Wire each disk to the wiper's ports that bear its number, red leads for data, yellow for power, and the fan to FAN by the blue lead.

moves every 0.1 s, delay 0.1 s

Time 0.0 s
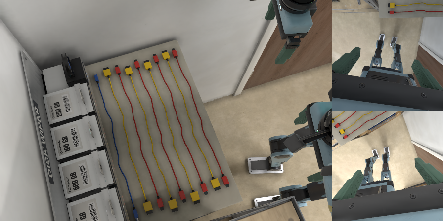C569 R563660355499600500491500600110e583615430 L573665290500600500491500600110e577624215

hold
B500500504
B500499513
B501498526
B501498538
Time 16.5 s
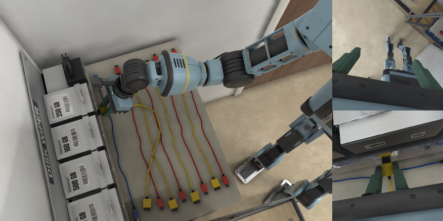C569 R448749343445581480467501594023e553718366 L620665231500600500433500574110e679631188

R488502497
R486502496500501502500
R484502496
hold
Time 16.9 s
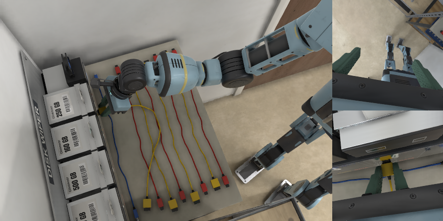C569 R447749343446582480467501595023e551716365 L621665231499600500433500574110e679631188

R486502496
hold
hold
R487502496
R486503496
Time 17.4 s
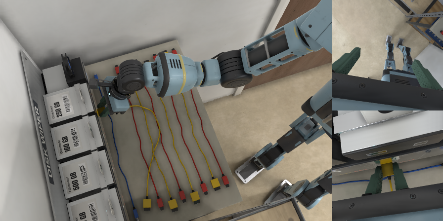C569 R446749342447582481467501594023e550716365 L620665231499600500433500574110e679631188

R485503496
hold
hold
R492502498
R497501500
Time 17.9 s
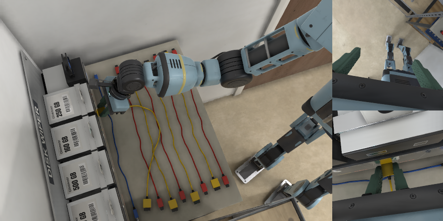C569 R446749342447582481467501594023e550715365 L621665231499600500433500574110e679631188

R500501500499500502500
R501501500
R501500500
hold
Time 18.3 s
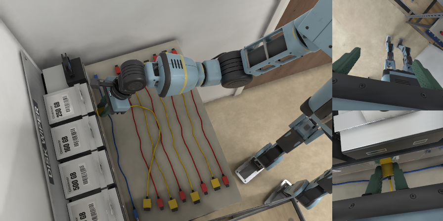C569 R446749342445581480467501594023e552717366 L619665231500600500433500574110e679631188

hold
R502500500500500500510
hold
hold
R500500500
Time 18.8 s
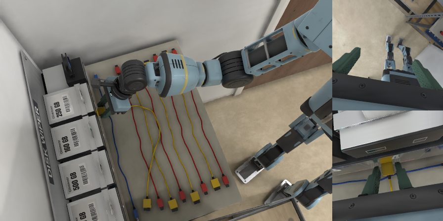C569 R447749343444581480467501594033e553717366 L619665231500600500433500574110e679631188

R501498500
R502494501
R507489503
R515483505500500500497e509506502
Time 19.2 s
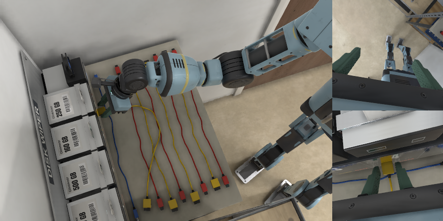C569 R447747343444581480467501594033e553717366 L619665231500600500433500574110e679631188

R520481508500503500500
R522483513500509500494
R517489518500516499500
R508495522500524499500
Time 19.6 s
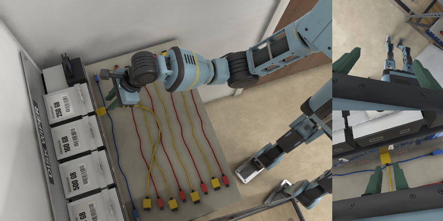C569 R455740347443581483473501596024e559721367 L620665231500600500433500574110e679631188

R501498525500530500500
R500499525500532500500
R500500525500533500500
R500500525500533500500
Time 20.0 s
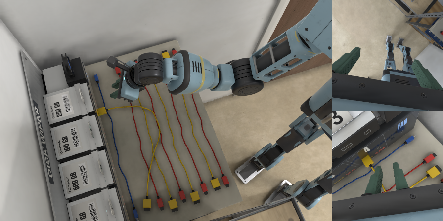C569 R457739357442581507515502599024e561722361 L619665231500600500433500574110e679631188

R500500525500533499500
R501499525501533499500
R502501524501533500500
R502504523500533500500
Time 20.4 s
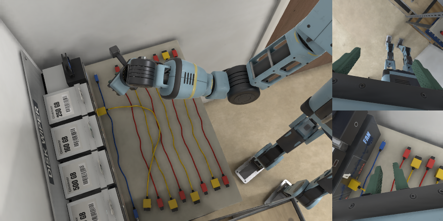C569 R457739368454582535561501579024e556718353 L620665231500600500433500574110e679631188

R502509523500531500500
R502517522500527500500
R502522519500520500500
R501520513500511500500
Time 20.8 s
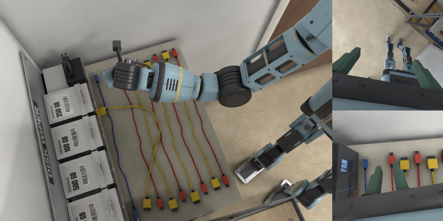C569 R458743378475582552590500543024e548712350 L620665231500600500433500574110e679631188

R501514508500505500500
hold
hold
hold
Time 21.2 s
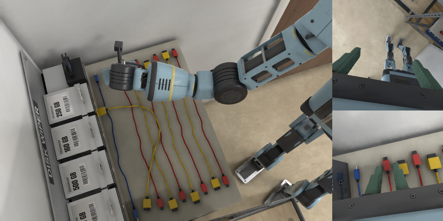C569 R458749382481582554594500533024e546711351 L620665231500600500433500574110e679631188

hold
R499503501
R498506503
R497509504
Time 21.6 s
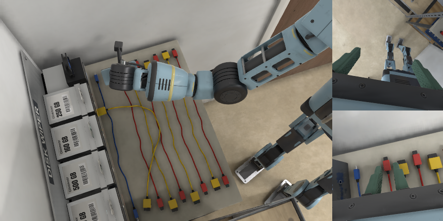C569 R458750382481582554594500533024e546711351 L620665231500600500433500574110e679631188

R496511505
R497511504500501500500
R498509503
R499506502
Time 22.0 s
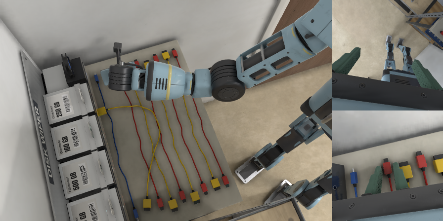C569 R457755384482582554595500532024e544710353 L619665231500600500433500574110e679631188

R500504501
R500502500
hold
hold
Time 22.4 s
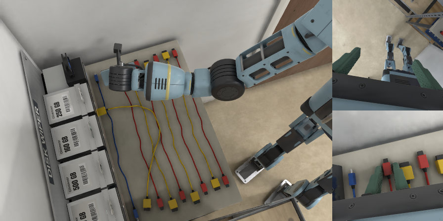C569 R457756384482582554595500532024e544710353 L620665231500600500433500574110e679631188

R500500500500500500476
hold
hold
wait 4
R500496500
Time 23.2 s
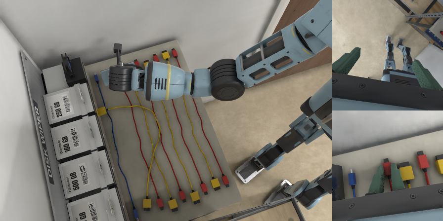C569 R457756384482582554595500532015e544710353 L620665231500600500433500574110e679631188

R500490499500498500500
R499483498500494500500
R499479497500488500500
R498478495501480500500
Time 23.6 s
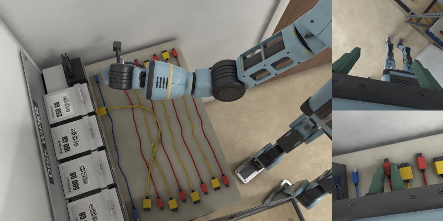C569 R456752384479582553593500536015e545711353 L619665231500600500433500574110e679631188

R497479492501473500500
R496481491500470500500
R496481490500469500500
R497481490501468500500
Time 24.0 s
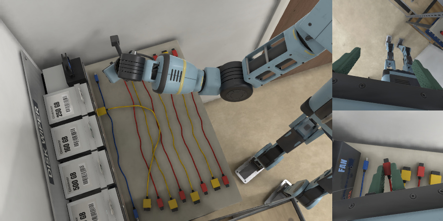C569 R455743381461582542573500568015e552716355 L620665231500600500433500574110e679631188

R498482490501468499500
R498482490500469499500e505503525
R498481489500468500500
R499482489500468500500
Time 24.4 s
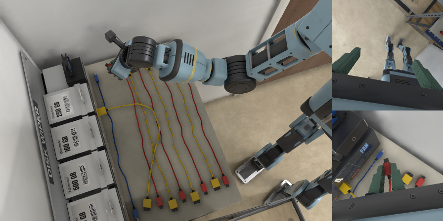C569 R454734377445581520533500594015e556719364 L620665231500600500433500574110e679631188

R500485488500468499500
R500489486500471499500
R501496484500474500500
R501511479500481500500
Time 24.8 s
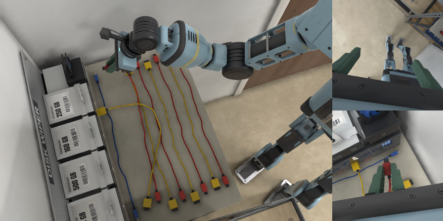C569 R454728371442581493487500599015e555718374 L620665231500600500433500574110e679631188

R500527476500489500500
R499539475
R497542477500499500500
R492534482
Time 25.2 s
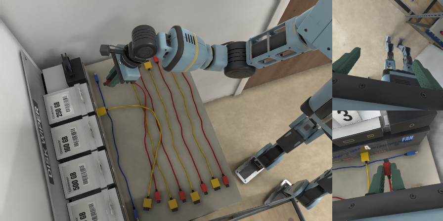C569 R454738361445581481467499595015e557719374 L620665231500600500433500574110e679631188

R488523487
R488512492
R491505496
R495501499
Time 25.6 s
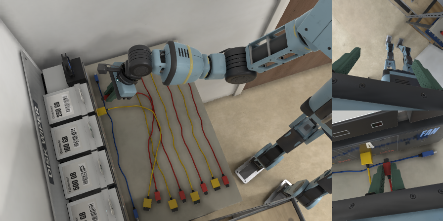C569 R450749355445581481467499594015e556719370 L619665231500600500433500574110e679631188

hold
hold
R498498500499500500500
R495498501498500500500
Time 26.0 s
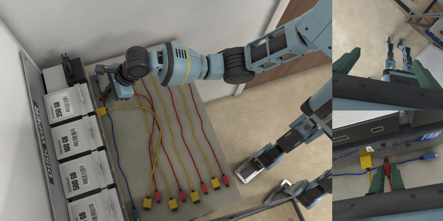C569 R449749354445581481467500595015e555718370 L620665231500600500433500574110e679631188

R494498501
R494499500
R494501499
R493502498
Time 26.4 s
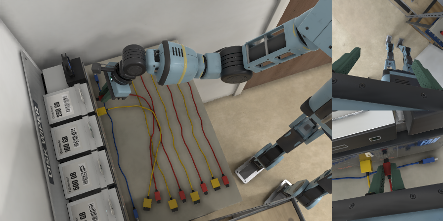C569 R446748354445581480467501594015e553717370 L619665231500600500433500574110e679631188

R493502498
R493501498
R491501498
R490502497
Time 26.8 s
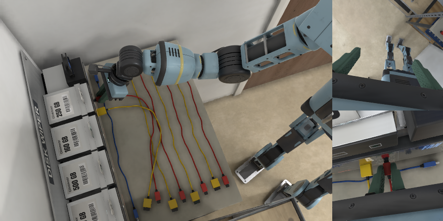C569 R444749354445581480467501594015e550715369 L620665231500600500433500574110e679631188

R488502497
R488502497
hold
hold
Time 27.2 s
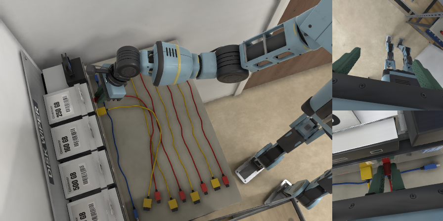C569 R443749353446582480467501594015e549714368 L620665231499600500433500574110e679631188

hold
R489502497
R488503497
hold
R487503497
hold
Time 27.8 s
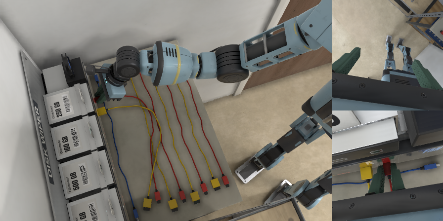C569 R443749353446582480467501594015e548714368 L621665231499600500433500574110e679631188

hold
R493502498
R498501500
R500501500e505504497
R501501500
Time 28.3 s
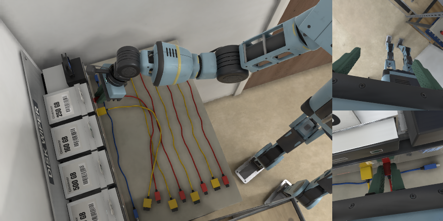C569 R443749353446582480467501594015e549715369 L620665231500600500433500574110e679631188

R501501500
hold
hold
R502500500500500500510
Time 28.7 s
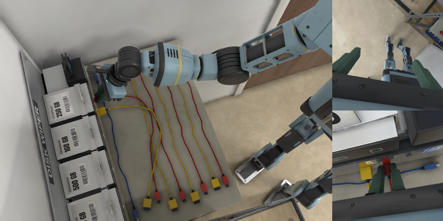C569 R443749353445581480467501594015e550715368 L619665231500600500433500574110e679631188

hold
hold
hold
R500498500
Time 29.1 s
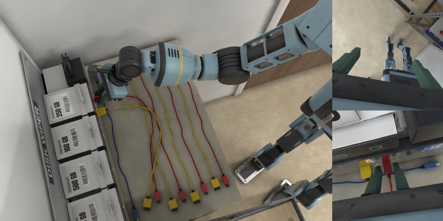C569 R443749353445581480467501594025e550716368 L620665231500600500433500574110e679631188

R502495501
R507489503
R514483504
R517481507499503500504
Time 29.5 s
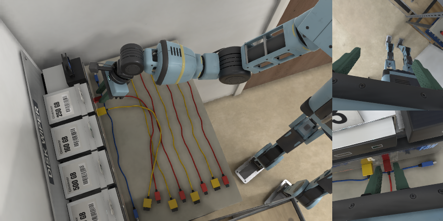C569 R446745354445581480467501594025e551716369 L619665231500600500433500574110e679631188

R518483511498508500500
R511488514498514500500
R500494517497522500500
R492498517496528500500
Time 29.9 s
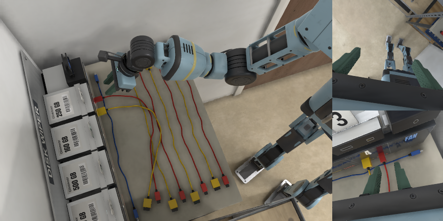C569 R451739360442580487483504598029e557719369 L620665231500600500433500574110e679631188

R488499518495531500500
R487501518495531501500
R487503518496532501500
R488509518496530501500
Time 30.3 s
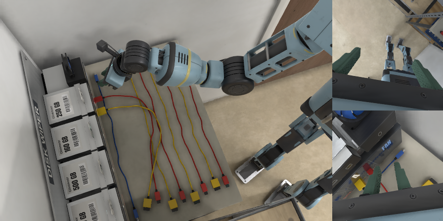C569 R446739368441580509529511595029e553718361 L620665231500600500433500574110e679631188

R489517517496527501500
R491521514497520500500
R493518509499512500500
R496512506500506500500
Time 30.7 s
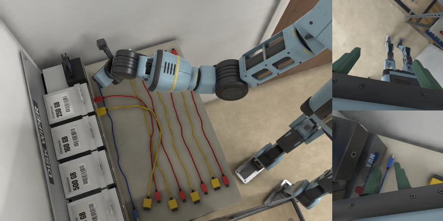C569 R442746374447581525561515578029e548713355 L619665231500600500433500574110e679631188

hold
hold
hold
R500501500500500500500
R501498501501501500537
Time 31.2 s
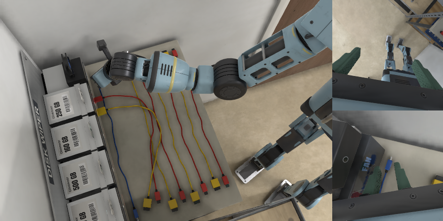C569 R441748375448581527563515576029e546712355 L620665231500600500433500574110e679631188

R502492504502502500500
R505488508506504499500
R507486513510507499500
R509491516511508498500
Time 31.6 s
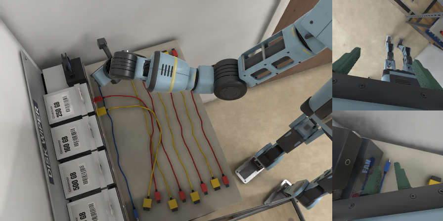C569 R442746377449580532566512574029e546712355 L620665231500600500433500574110e679631188

R509501517511508498500
R508509515510507498500
R505511510507504499500
R503508505503502500500
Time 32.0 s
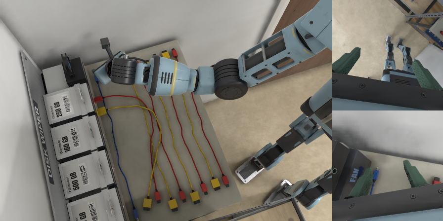C569 R446745384457575551574498567066e547712355 L620665231500600500433500574110e679631188

hold
R500501500
hold
hold
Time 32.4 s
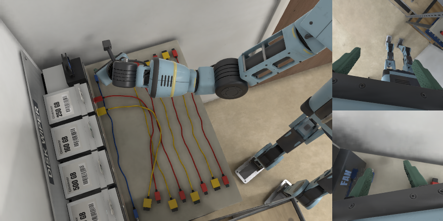C569 R447747385457573553576496565066e547713356 L620665231500600500433500574110e679631188

R499503500
R497506499
R494509499
R493510499501499499500
R495510499
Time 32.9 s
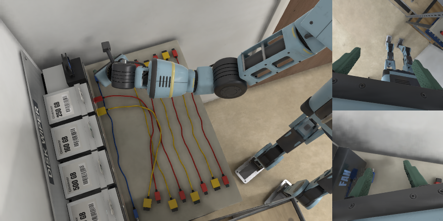C569 R445750385458573553576496565066e546712356 L620665231500600500433500574110e679631188

R498508499500500500500
R499505500
R500503500
R500503500
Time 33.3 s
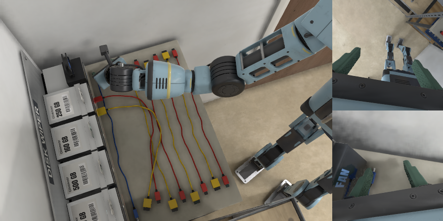C569 R444753385458573554575495566066e544710356 L620665231500600500433500574110e679631188

hold
hold
R505503502
R509503503
R513503504
